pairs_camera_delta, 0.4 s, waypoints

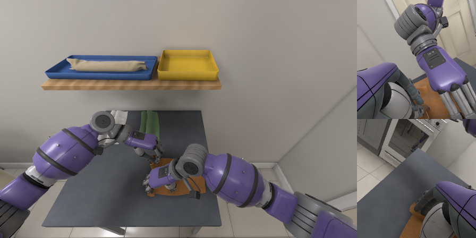R -61 263 511, -1 71 70, -100 0 0, 62, tips 15 10 124, 21 87 125, 4 87 125, -12 84 122. L -92 154 519, 24 78 58, -97 20 14, 0, tips 16 -42 123, 21 -56 125, 5 -55 125, -13 -52 122. Base. Head 0 45. Camera 561, 0 -71 -70

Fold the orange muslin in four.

R: position x=-5 y=+1 z=+1 rotation rx=+0.0 ry=+0.1 rz=+0.0 grip=+19 thumb thumb_x=+0 thumb_y=-10 thumb_z=+0 index index_x=-1 index_y=+7 index_z=+0 middle middle_x=+0 middle_y=+11 middle_z=+0 ring ring_x=+0 ring_y=+9 ring_z=+0 | L: position x=+0 y=+0 z=+0 thumb thumb_x=+1 thumb_y=-12 thumb_z=-5 index index_x=-1 index_y=+8 index_z=-3 middle middle_x=+0 middle_y=+3 middle_z=-1 ring ring_x=+0 ring_y=+0 ring_z=+0
